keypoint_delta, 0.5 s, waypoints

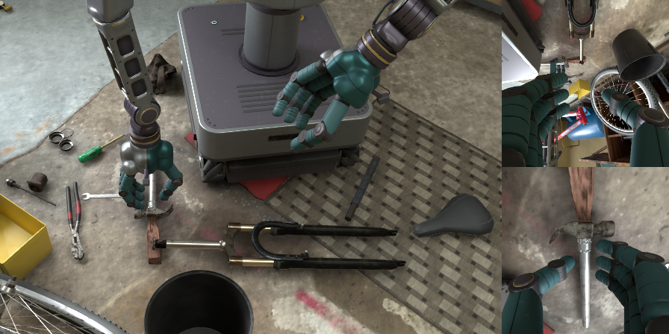R -214 1363 1026, 1 100 -7, -100 0 -10, 44, tips 0 -37 232, 37 34 234, 0 35 235, -37 35 235. L 169 900 888, -56 81 -14, 9 -11 -99, 70, tips 0 50 232, 37 -48 235, 0 -48 235, -37 -47 234. Camera 1402, 5 76 65, 100 -7 0

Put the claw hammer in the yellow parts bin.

R502501502488500498510500500t500506500i500494500m500493500r500493500 L500500500500500496499501504t500500500i500500500m500500500r500500500
